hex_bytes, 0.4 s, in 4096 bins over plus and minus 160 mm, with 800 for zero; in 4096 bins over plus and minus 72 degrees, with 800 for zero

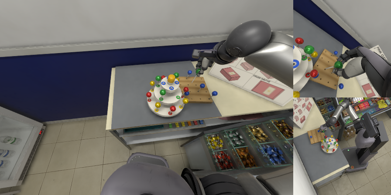R 216 292 326, -5 100 1, 24 0 97, 19, tips 13 22 105, 20 54 105, 5 55 105, -8 35 48. Base. Head 9 56. Camera 511, 0 83 55, 100 0 0

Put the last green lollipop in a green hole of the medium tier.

9B74ED88D80B7F5907F107F780C7F4800800800800800800800800800800800800800800
